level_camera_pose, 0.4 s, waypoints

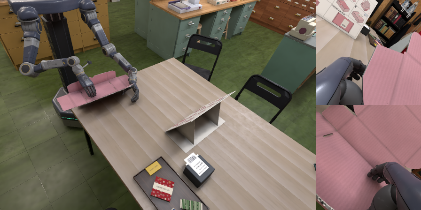R -389 976 1038, 1 100 -1, 77 -2 -64, 86, tips 15 -4 124, 21 96 126, 4 97 125, -12 97 122, -28 97 106. L -109 936 975, -51 25 -82, -85 0 53, 70, tips 15 -4 124, 21 -89 126, 4 -89 125, -12 -90 122, -28 -91 109. Base. Camera 992, 8 71 70, 99 -11 0
R403744510501600499577498436086t500500500i500500500m500500500r500500500l500500500 L473734494449525418415500553070t500500500i500500500m500500500r500500500l500500500 B500500500

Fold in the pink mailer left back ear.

R404737509501600499577499436077t502509501i500500499m500503501 L474737492449526418415500552071
